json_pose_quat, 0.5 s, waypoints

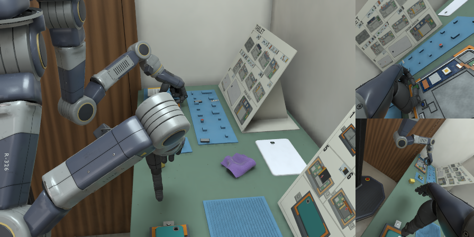R 318 -185 115, 0 9 -100, 3 100 9, 96, tips 15 -12 123, 21 106 124, 4 106 125, -13 107 122, -28 104 102. L 388 408 14, 3 0 -100, -100 -2 -3, 1, tips 18 -34 106, 19 -55 108, 6 -45 63, -10 -42 56, -22 -42 51. Base. Camera 324 -816 559, 5 90 -44, 100 -7 -3
{"right": {"position": [0.318, -0.185, 0.115], "rotation": [0.001, -0.013, -0.999, -0.044], "gripper": 0.096, "thumb": [0.015, -0.012, 0.123], "index": [0.021, 0.106, 0.124], "middle": [0.004, 0.106, 0.125], "ring": [-0.013, 0.107, 0.122], "little": [-0.028, 0.104, 0.102]}, "left": {"position": [0.388, 0.408, 0.014], "rotation": [0.010, -0.714, 0.700, -0.009], "gripper": 0.001, "thumb": [0.018, -0.034, 0.106], "index": [0.019, -0.055, 0.108], "middle": [0.006, -0.045, 0.063], "ring": [-0.010, -0.042, 0.056], "little": [-0.022, -0.042, 0.051]}, "base": [0.000, 0.000, 0.000]}

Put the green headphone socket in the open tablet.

{"left": {"position": [0.389, 0.409, 0.013], "rotation": [0.010, -0.717, 0.697, -0.008], "gripper": 0.006, "thumb": [0.017, -0.031, 0.106], "index": [0.018, -0.059, 0.108], "ring": [-0.010, -0.043, 0.056], "little": [-0.021, -0.041, 0.051]}}
